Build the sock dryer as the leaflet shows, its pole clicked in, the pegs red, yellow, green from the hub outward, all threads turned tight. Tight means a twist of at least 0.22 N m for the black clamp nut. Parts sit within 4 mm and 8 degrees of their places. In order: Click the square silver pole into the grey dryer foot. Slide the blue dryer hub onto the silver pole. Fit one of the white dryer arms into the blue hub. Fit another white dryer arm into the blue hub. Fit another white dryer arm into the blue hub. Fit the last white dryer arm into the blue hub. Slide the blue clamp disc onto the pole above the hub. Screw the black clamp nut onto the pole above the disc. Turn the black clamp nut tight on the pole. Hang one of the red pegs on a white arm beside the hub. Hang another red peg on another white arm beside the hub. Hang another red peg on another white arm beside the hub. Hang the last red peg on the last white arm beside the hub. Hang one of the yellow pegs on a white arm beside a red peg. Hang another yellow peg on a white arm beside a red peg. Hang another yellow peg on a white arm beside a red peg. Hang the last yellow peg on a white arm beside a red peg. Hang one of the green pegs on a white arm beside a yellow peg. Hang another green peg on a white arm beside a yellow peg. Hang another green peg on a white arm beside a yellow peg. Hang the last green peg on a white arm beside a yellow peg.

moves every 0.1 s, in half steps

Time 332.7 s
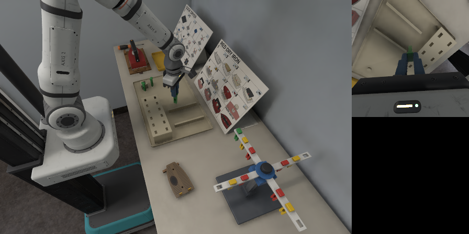C552 R495655403500600501455500411013e438528374

R556468373498472499500
R548468371500472500500
R541468366500472500500
R536468364498472499500
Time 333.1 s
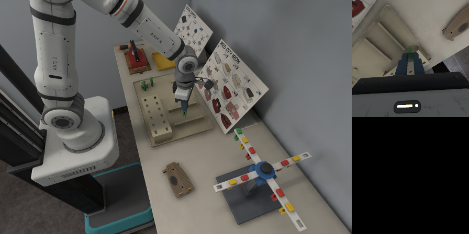C552 R504649380500600501471501404013e438526363

R527466364498472499500
R523464364498472499500
R519460365498472499500
R517460364498472499500
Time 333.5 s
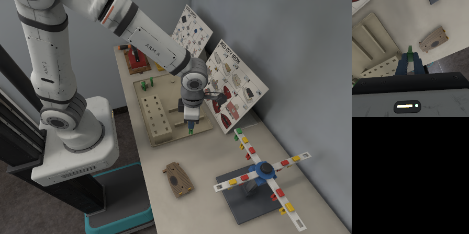C552 R509641348500600501492501400013e435525353

R522460366498472499500
R534460368498472499500
R548462371498472499500
R560464375498472499500
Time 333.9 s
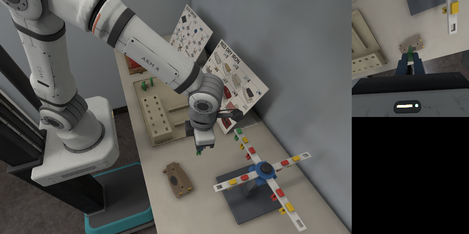C552 R514632322500600501512501401013e437527344

R566470381498472499500
R565478391500474500500
R548498421500482500500
R529514453498490499500
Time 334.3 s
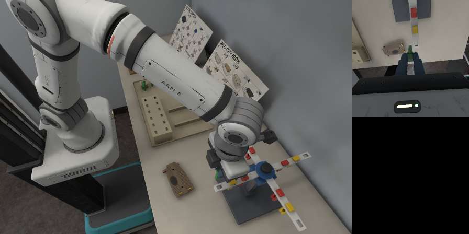C552 R525628300500600501529501404013e447533334

R513516481498494499500
hold
hold
hold
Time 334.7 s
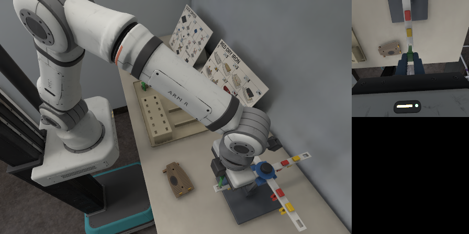C552 R527630297500600500531500405013e450535333

R497508501
R498520499
R498532499
R500540500
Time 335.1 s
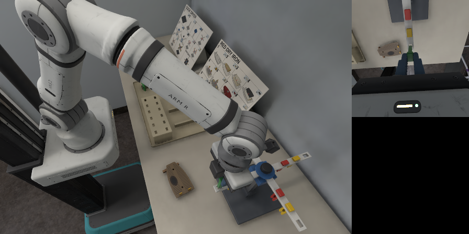C552 R527633297500600500531500405013e451535332

R500552500
R500560500
R498550499
R497534501
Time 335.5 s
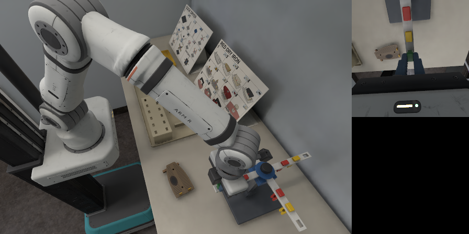C552 R527644297500600500531500405013e454538330

R497516501
R500506500
hold
hold
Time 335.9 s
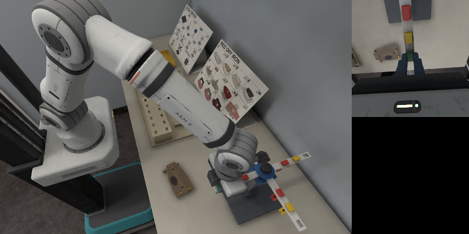C552 R527646297500600500531500405013e455539330

R500500500500500500510
R500500500500500500509
hold
hold
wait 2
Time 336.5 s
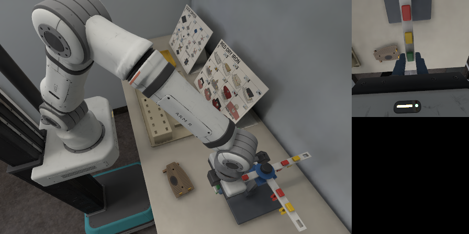C552 R527647297500600500531500405022e455539330

R500480500
R499462504
R495450526498498499500
R492454554497492501506
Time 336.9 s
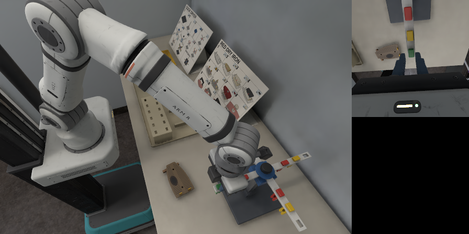C552 R526640299500600500532500405022e452537332

R490478592495486502500
R485504618493484502500
R485522632492482504500
R486526635492480504500
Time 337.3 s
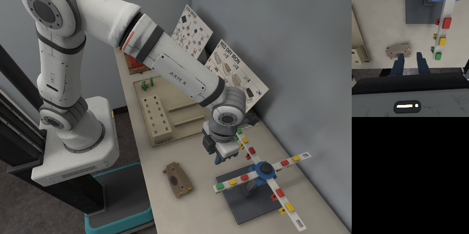C552 R525639317499600496540497408028e449532343

R488528633492480504500
R490528634493480502500
R494526635495480502500
R495526633494480504500
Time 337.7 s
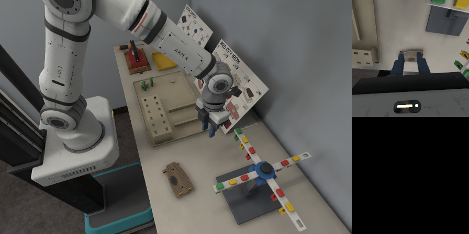C552 R523644345498599490553492416028e450532355

R491526632494482506500
R484524634494482504500
R474522633494482504500
R466524630494480504500
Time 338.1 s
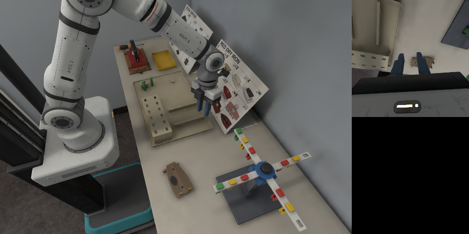C552 R521650376496599484565490425028e453534368

R461524628494480506500
R457522627494480506500
R449520624494482506500
R442522622494482506500
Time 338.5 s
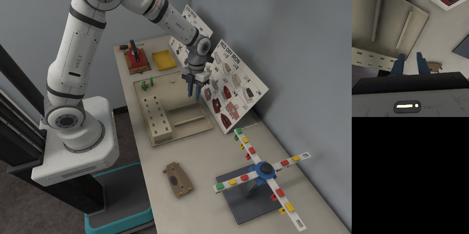C552 R512655403495597478575489435028e453538383

R435524617496482507500
R430524613496482507500
R423524609496482507500
R415524606494480506500
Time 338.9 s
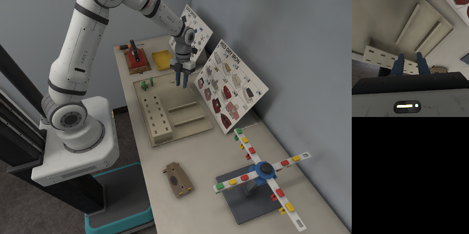C552 R501659424494596473583490445028e449542397

R412524603495480509500
R409524600495482509500
R411526599495484509500
R411528601495482509500
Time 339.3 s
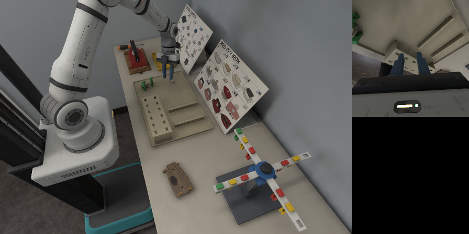C552 R483664445492595468590493457028e443548412

R412530603495482509500
R416530603495482509500
R420534599495484509500
R429540590495486509500
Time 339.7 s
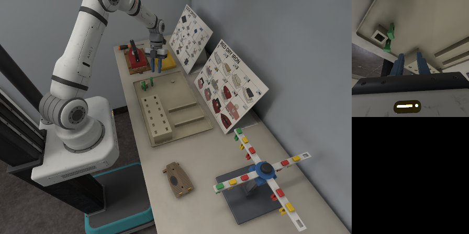C552 R464671469491592462595497470028e436559427

R449542563497490508500
R472538533499494504500
R490522509
R497508501
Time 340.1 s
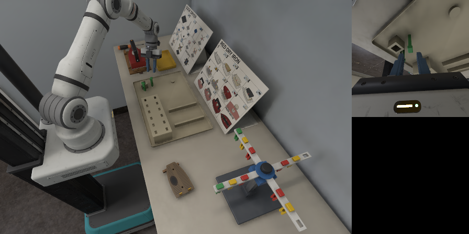C552 R457679478490591460597499475028e434568435

hold
hold
hold
hold
R499508496
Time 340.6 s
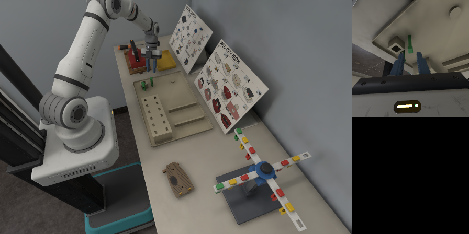C552 R457679478490591460597499475028e434567435

R498518489500498500500
R495532484
R496538482
R497534484500498500500
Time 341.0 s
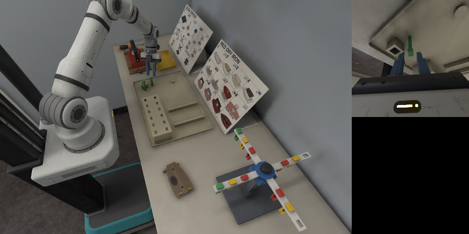C552 R456684476491591460597500476028e434569435

R498524489
R498512493
hold
R500500500
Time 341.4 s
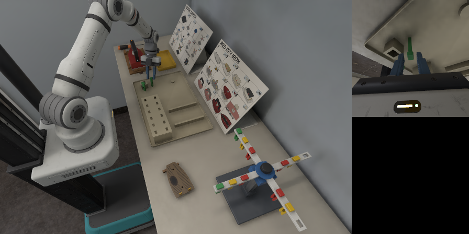C552 R455688474491591460597500477028e434570436

R500500500500500500472
R500500500
hold
hold
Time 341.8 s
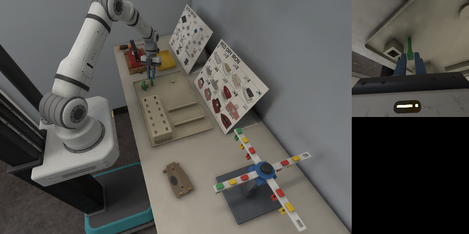C552 R455688474491591460597500477018e434570436

hold
hold
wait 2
R504486495
R513472487
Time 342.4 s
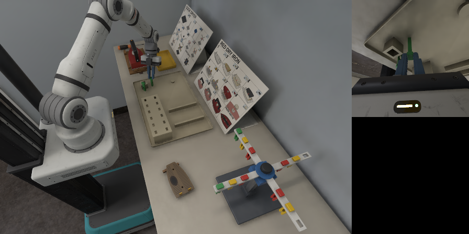C552 R456686473491591460597500477013e435569435

R538460464502496501500
R565456440502494501500
R583454418500492500500
R589454412500490500500
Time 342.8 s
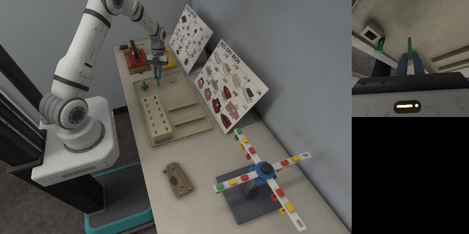C552 R469677460492592461598500481013e439560427

R590456408500490500500
R591456406500490500500
R590458404500490500500
R586458403500490500500
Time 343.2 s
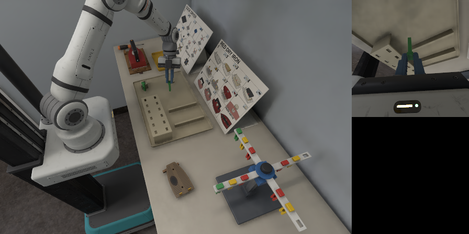C552 R487669440495592461599501488013e446552413

R585458400499490497500
R584458397499490497500
R580458394500490500500
R577458393500490500500
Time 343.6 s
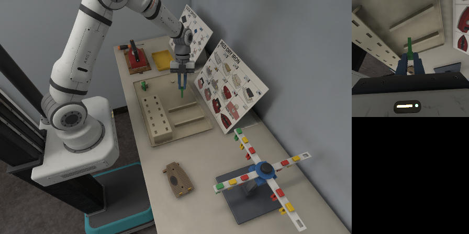C552 R503660419497592461600501495013e451545399

R569458390500490500500
R563458388498490499500
R557458382498490499500
R553458381501492498500
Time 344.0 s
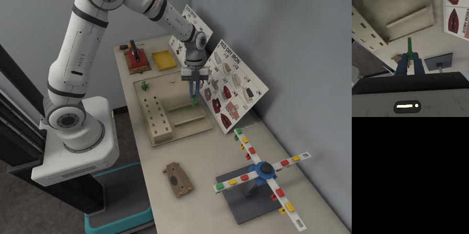C552 R516652395500592461600500502013e453539386

R548456379501492498500
R544456378498490499500
R546456378498490499500
R551456380498490499500
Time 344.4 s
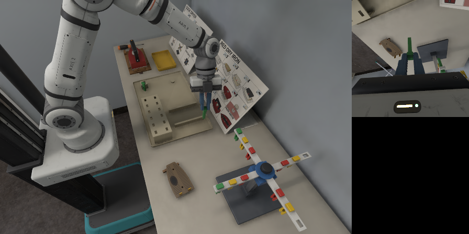C552 R525643370503592461600500508013e451534372

R557456382498490499500
R560456385498490499500
R565458389500490500500
R569456390500490500500
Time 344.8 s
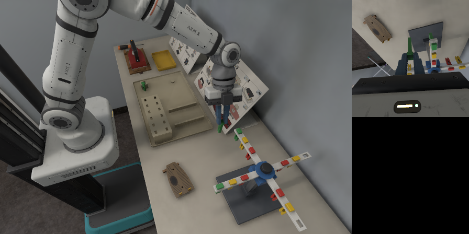C552 R536634346506592461599500515013e452534362

R572458389499490497500
R571456391499490497500
R571456391498492499500
R573458392498492499500
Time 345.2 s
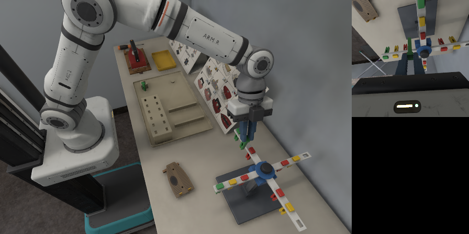C552 R550625323508592461598500521013e458537353

R575460390498490499500
R573460390499490497500
R572470389499490497500
R570484387499492497500
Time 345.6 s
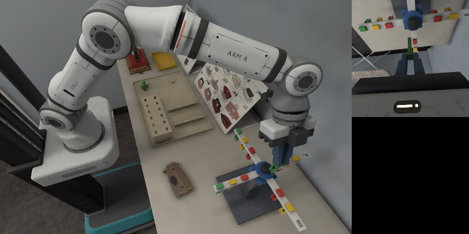C552 R565618300511592462596500528013e467546342

R564510387498494499500
R553530393498496499500
R537536422
R520530454
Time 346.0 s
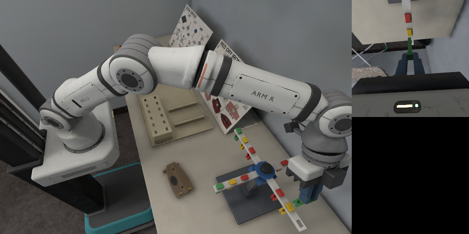C552 R574623280512592462595500530013e478560331

R508516482
hold
hold
hold
R503506491
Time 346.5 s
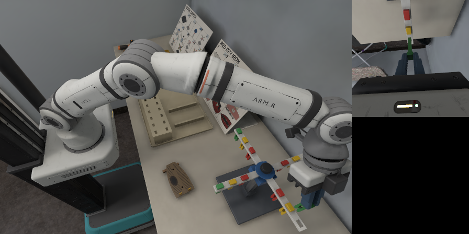C552 R574624279512591461595500530013e479562330

R508514477
R510524463
R511528461500498500500
R506528475
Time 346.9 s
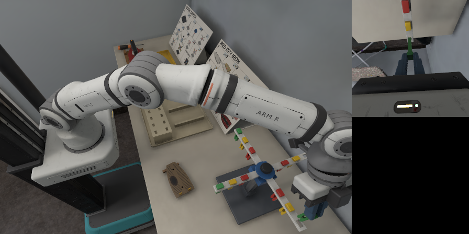C552 R576628273512591461595500531013e482568327

R503524491
R500520500
R500516500
R500510500
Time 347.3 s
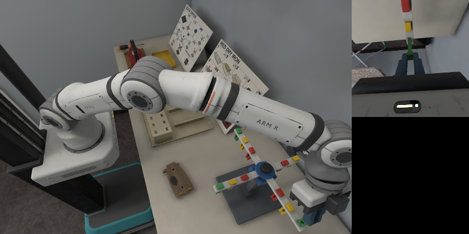C552 R577633272513591461595500531013e482569326

hold
hold
hold
R500514500
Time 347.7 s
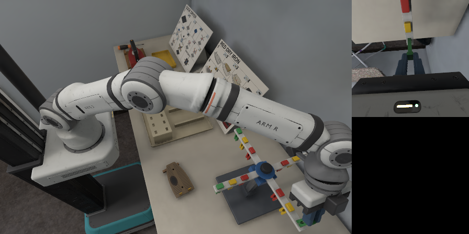C552 R577633272513591461595500531013e482569326

R500528500
R498546499
R498552499
R498544499
